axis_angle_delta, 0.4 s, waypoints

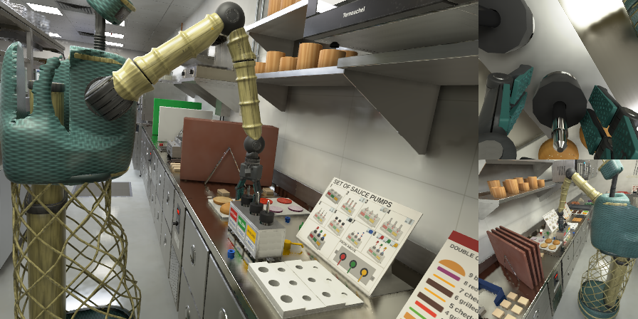R 606 -354 145, 0 1 -100, -53 85 1, 68. Base. Camera -57 -1420 544, 48 86 -19, 88 -47 11

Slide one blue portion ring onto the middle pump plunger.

position: 0.4 0.2 6.7; rotation: -0.11 -0.20 -0.97 1.0
base: 0.0 0.0 0.0
